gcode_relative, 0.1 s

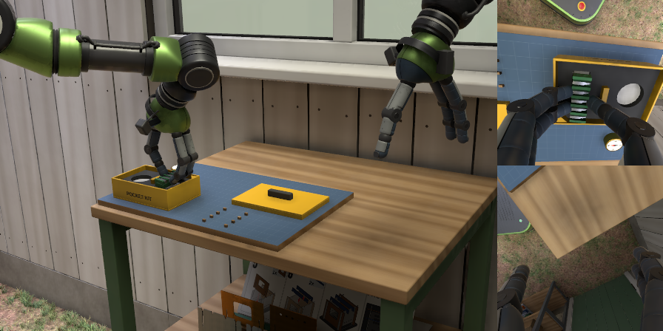R 644 -187 989, 0 0 -100, 100 0 0, 126, tips 0 -75 146, 12 74 147, -12 74 147. L 414 232 868, 0 8 -100, -44 89 8, 16, tips 0 17 145, 12 -17 147, -12 -17 147. Base. Camera 9 -823 1237, 46 84 -31, 87 -49 -4

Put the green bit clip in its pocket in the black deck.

T2 G91 G1 X0.1 Y-1.1 Z-0.8 A-0.5 B0.1 C0.0 S1.6
